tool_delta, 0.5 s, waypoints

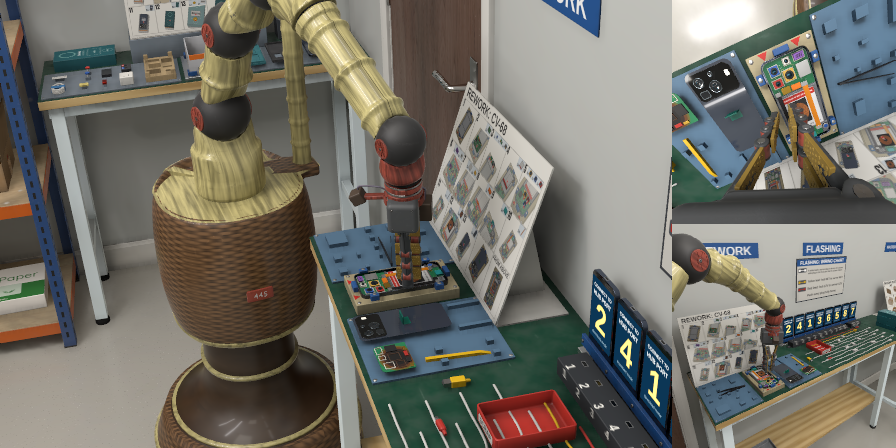R 68 923 1498, 2 99 13, 15 -13 98, 14. Base. Camera 1782, -3 48 88, 100 7 0

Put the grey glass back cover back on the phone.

R504448493509493585500 B500499500
